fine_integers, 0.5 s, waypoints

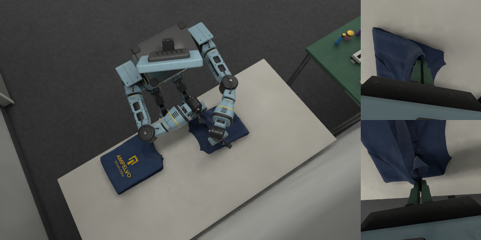R 398 20 149, 0 21 -98, -3 -98 -21, 6. L 605 23 146, -1 16 -99, 0 -99 -16, 3. Base. Camera 888 -332 1623, -33 14 -93, 52 85 -5
39766,1989,14936,-29302,390,81,650,60495,2346,14571,-29835,13,154,335,0,0,0

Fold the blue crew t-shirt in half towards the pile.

39390,-928,10182,-28635,376,93,824,60053,-787,9821,-29514,115,34,73,7,18,0
